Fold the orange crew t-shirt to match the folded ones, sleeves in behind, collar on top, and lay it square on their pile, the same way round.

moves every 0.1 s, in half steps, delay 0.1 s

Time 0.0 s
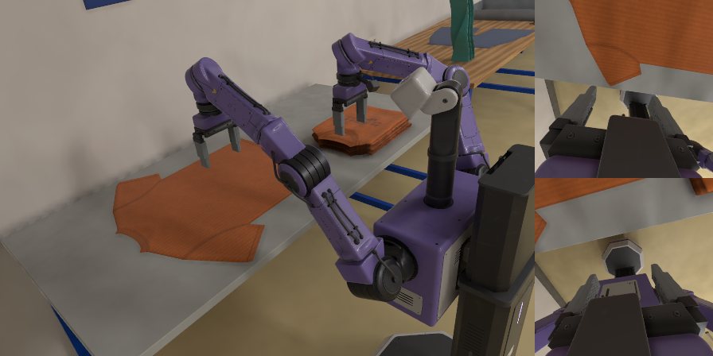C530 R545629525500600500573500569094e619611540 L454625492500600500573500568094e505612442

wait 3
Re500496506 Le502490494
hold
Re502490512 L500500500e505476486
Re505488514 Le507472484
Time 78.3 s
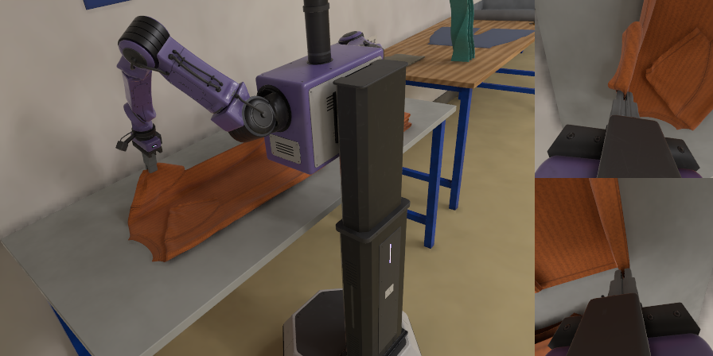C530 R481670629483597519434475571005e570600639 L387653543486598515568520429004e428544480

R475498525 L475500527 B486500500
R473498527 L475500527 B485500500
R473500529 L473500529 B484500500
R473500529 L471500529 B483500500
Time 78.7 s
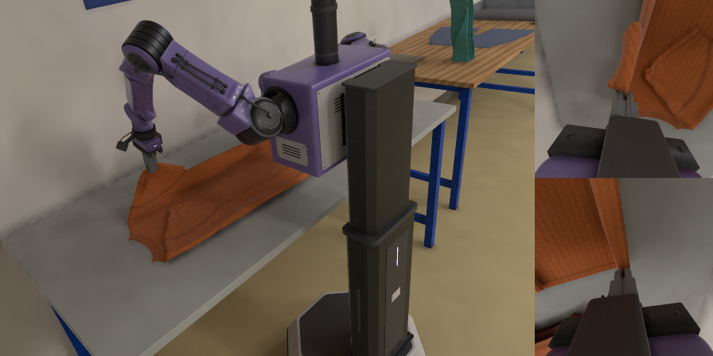C530 R481670629483597519434474571005e571599634 L387653543486598515568520429004e430547479

R473500531e480506499 L473498529 B483500500
R471498531e482510499 L471498531 B483500500
R471500531e482506499 L471498531 B483500499
R473500529e482502499 L471500529 B484500499
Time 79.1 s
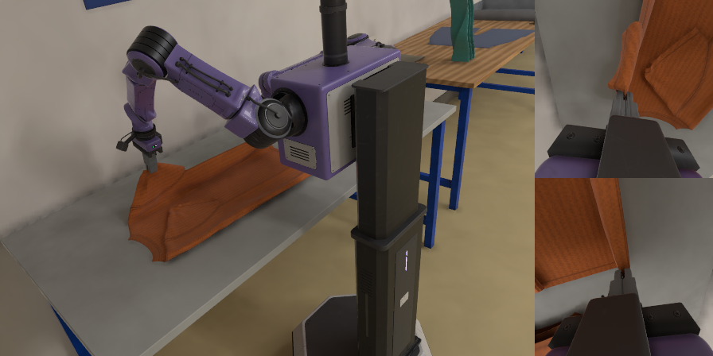C530 R481670629483597519434475571005e572600629 L387653542486598515568520429004e432550478

R473500527e482500499 L473500529 B485500500
R475498527e478506497 L475500527 B486500500
R475498525e478504497 L477500527 B486500500
R479500525 L479498523 B487500500
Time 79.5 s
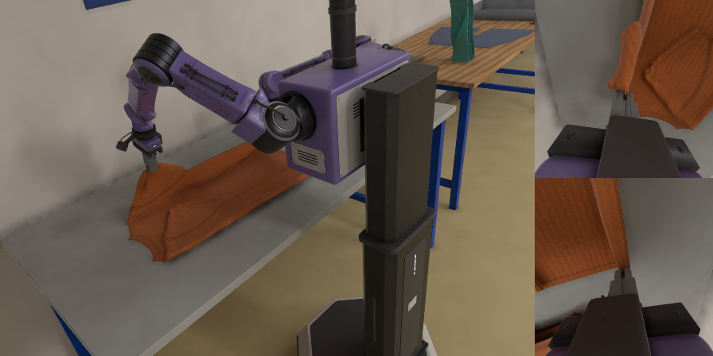C530 R481670629483597519434474571005e573601625 L387653543486598515567520429004e434553477

R483502521 L481500521 B489500500
R485500519 L483500517 B491500500
R485500517 L485500517 B492500500
R486500512 L488500512 B494500500
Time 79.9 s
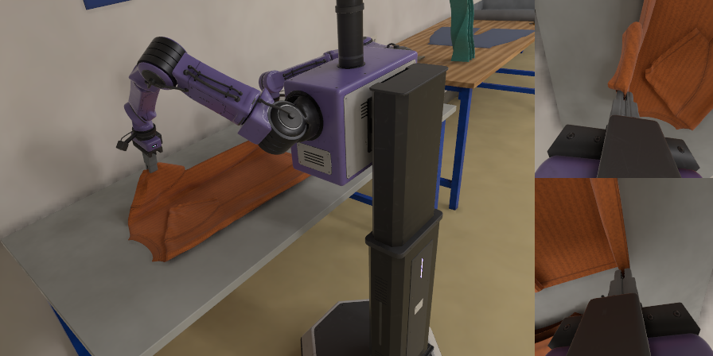C530 R481670629483597519434474571005e573601621 L387653543486598515567520429004e436555476

L492498508 B496500500
R496498504 L496500504
R498500504
hold
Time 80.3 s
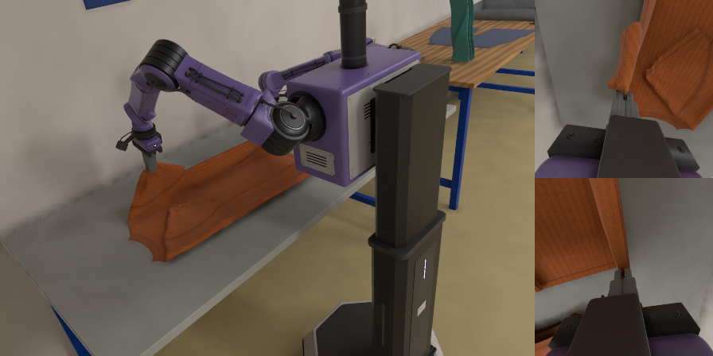C530 R481670629483597519434474571005e573601620 L387653543486598515567520429004e437556477

hold
hold
L500498500
hold
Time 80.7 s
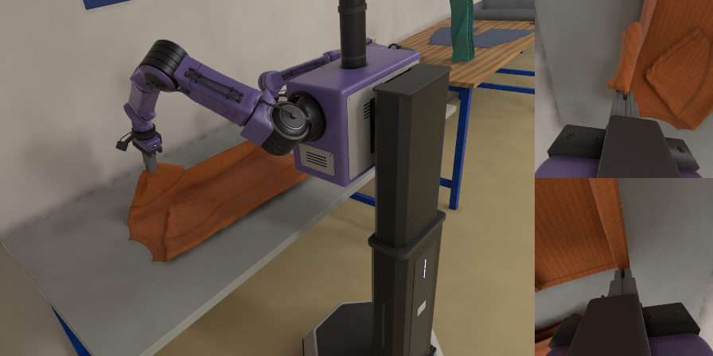C530 R480670630483597519434474571005e572601620 L387653543486598515567521429004e437556477

hold
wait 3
R504500496 L506500494
R506500494502500502500 L512502488502500502500
R510502490504500504500 L521506477
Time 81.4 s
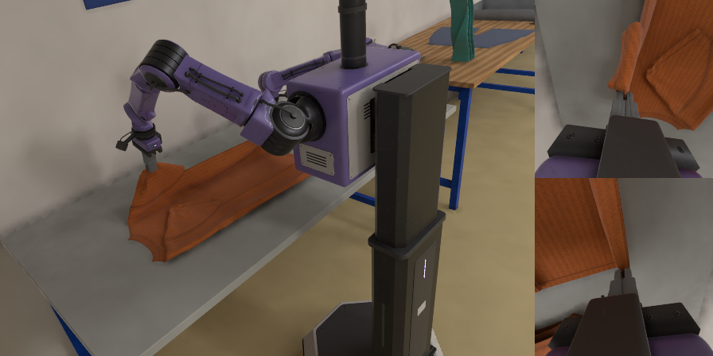C530 R480670630483597519434474571005e573601620 L387653543486598515567520429004e437556477

R513504486504500506500 L527508471504500504500
R517506481506500506500 L535512465506500504500
R519508479506500506500 L537516461506500506500
R521512479506500506500 L538522457506500506500
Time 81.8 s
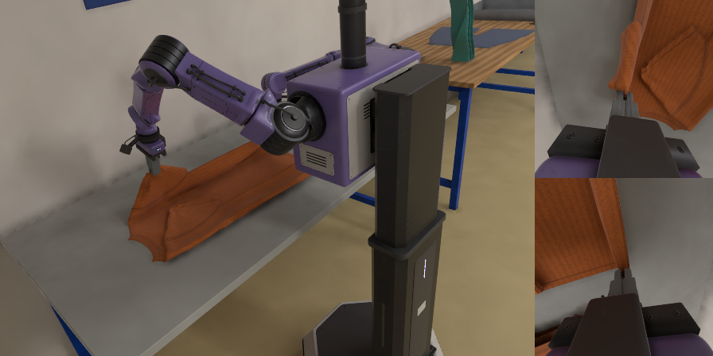C530 R482670628480596521435471570005e575601620 L391654539484597517567523430004e438553473

R519512477506500506500 L539526459506500506500
R519514479506500506500 L539530459506500506500
R519516479506500506500 L537532463504500506500
R519518481506500508500 L535536463504500506500
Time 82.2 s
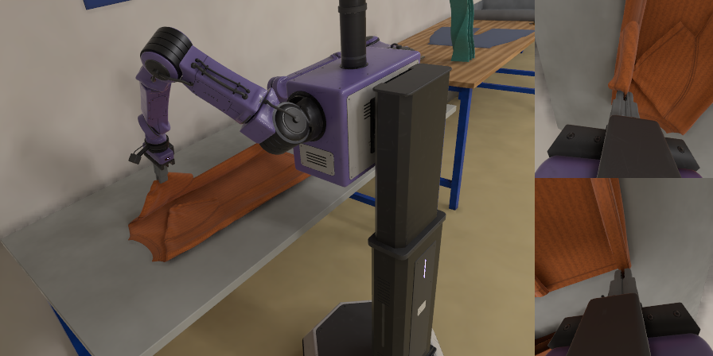C530 R486673624476594525436465569005e580601621 L398659531480596521566529431004e442547470

R517520481506500508500 L533538465504500506500
R515520483508500508500e518516499 L531542467506500506500
R515522483508500506500e518518499 L529544469506500506500
R513522484508500506500 L527546471506500506500
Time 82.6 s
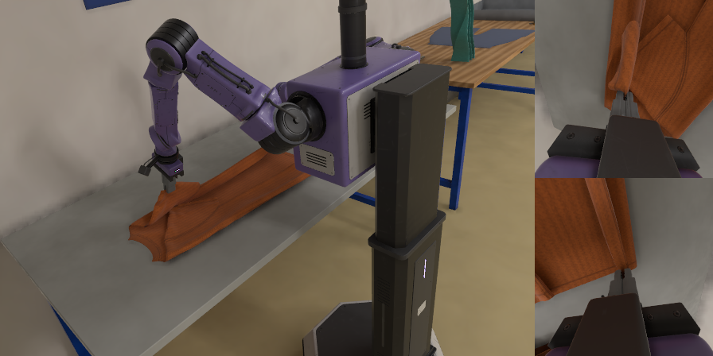C530 R489676621472592529438460567005e584604621 L403666525477594524565533432004e446545475

R513524486506500508500 L525548473506500506500
R514524488506500508500 L523550475506500506500
R514526488506500508500 L521550477506500506500
R510524488506500506500 L519548481506502506500
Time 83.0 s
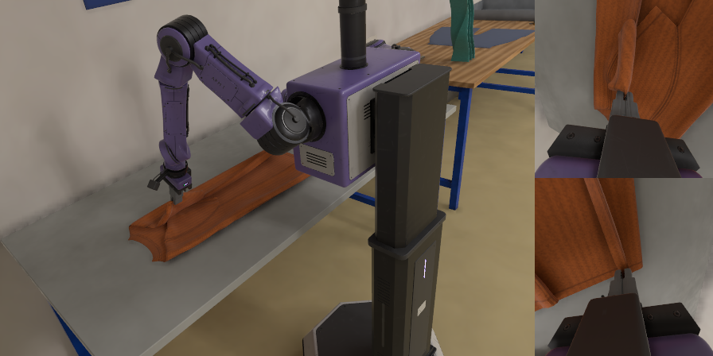C530 R491680618469589533440455566005e586606620 L407674521474593527564538433004e449547489

R508522490506500506500 L513544484
R506518492 L510538488504500504500
R504514494504500504500 L508528492
R502508498 L506516496502500502500
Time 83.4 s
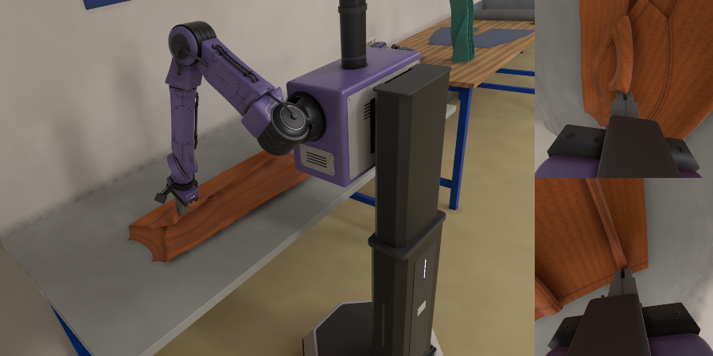C530 R492684616466587536441451564005e587608620 L409681518472591530563541434004e451552499

hold
hold
hold
hold
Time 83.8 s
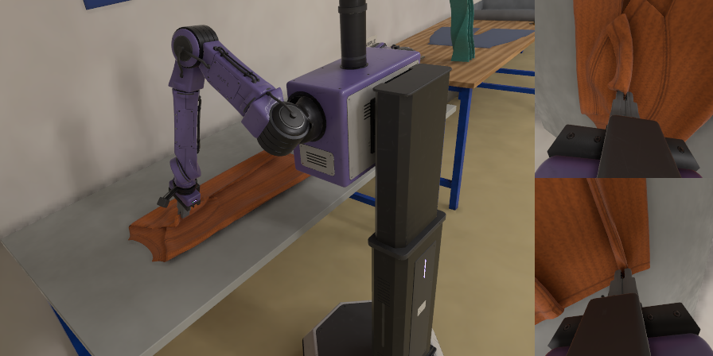C530 R493684616465586536442450564005e587608620 L410683518471591531562542434004e451553500

hold
R504502498504500504500 L500502500504500504500
R508504494506500506500 L500502500510500510500
R514508488510502510500 L502504498514500513500
R513506486512502512500 L504502498519500517500
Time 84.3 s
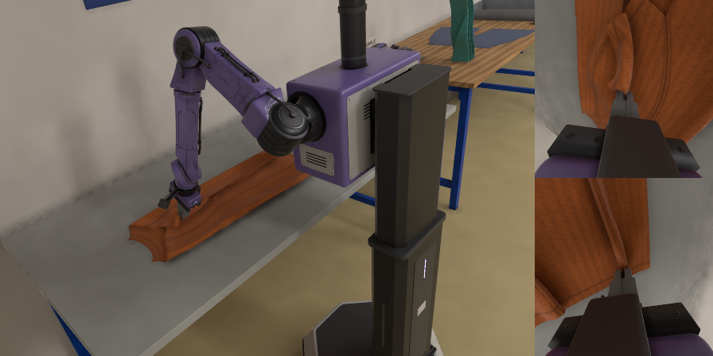C530 R494685615463584539443446562005e588609620 L410683518468588535561547436004e452554503

R513506486512500514500 L504502496517500515500
R511504486510500512503 L504500494512500514504
R510502488 L504500494508500508500
R508500492504500502508 L504500494504500504510
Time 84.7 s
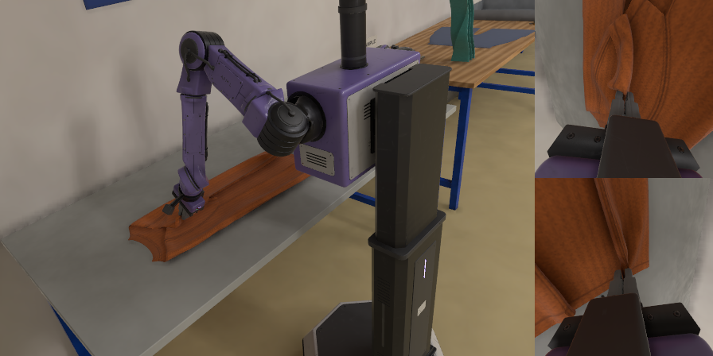C530 R496686613458579544447439559006e590611619 L411683517461582541557557440006e453558508

R504498496 L506500494
R504498496 L506498494
R508496492 L510498492
R512494490498500498504 L512496490498500498504
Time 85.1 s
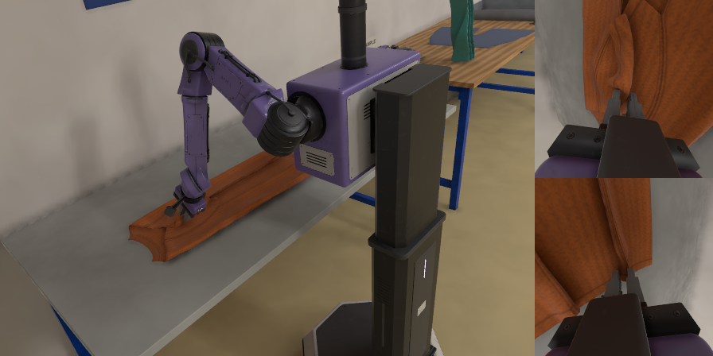C530 R497686612458579545447439558014e591611619 L412683516461582542556557441016e453558508

R515494483496500496500 L515496485496500496500
R517494481494500494500e512498500 L517496481494500494500
R515494481492500492500e510498500 L519496479492500492500
R515492483490500490504 L517492479490500490503
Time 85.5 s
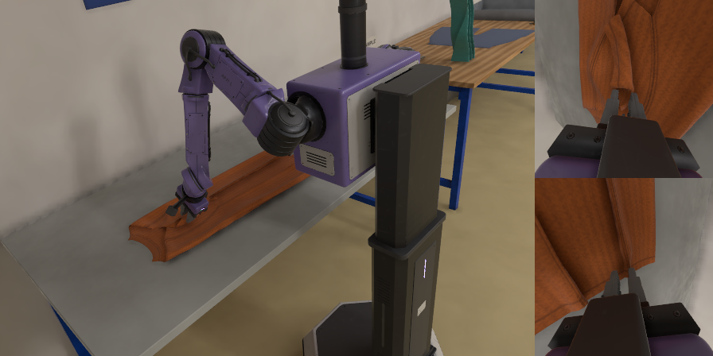C530 R499685610460581543446441560018e592610619 L414683514462584540558555439020e454557507

R512486488486502489500 L517486479488500488500
R510476490484504487503 L519478479486500487500
R508464494479506485500 L519466479483500485500
R508454492475506481503 L521456479483500483500
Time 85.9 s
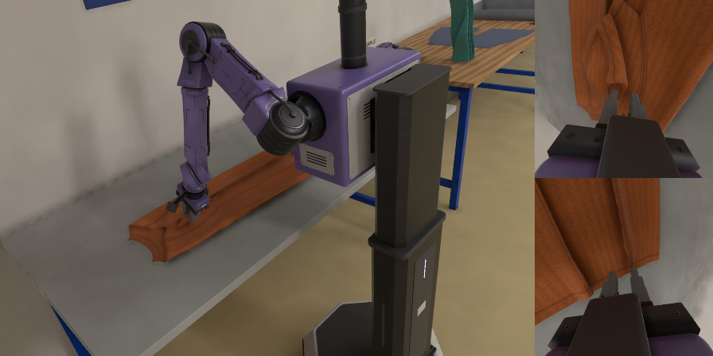C530 R501681608467588535443452566025e593607620 L418679510469589533561545435023e456549502

R506446494473508481500 L519448481481500483500
R504442494473508481500 L513446486481498483504
R500440498475510481500e486468505 L506446492481500483500
R494436504475510479505e480468505 L498444498481500485505
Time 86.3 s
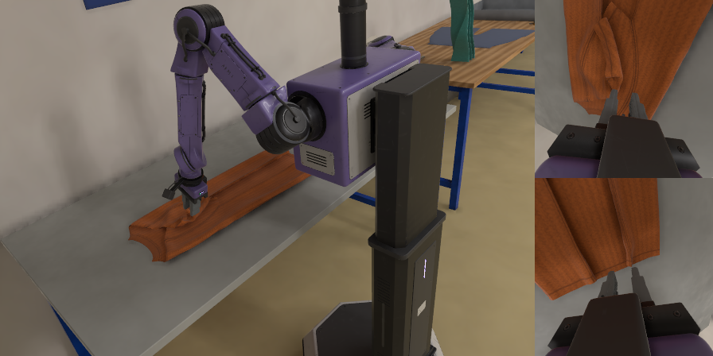C530 R502672607478595523442468575028e591601621 L420670507478595523566531431023e456539483

R486432512475512479500e470468503 L492444504483500485500e459506311
R479430519477510481503 L490444508483500485507
R479438521479510483500 L492450510485500485500
R481450519484508487500 L494456510488500488500
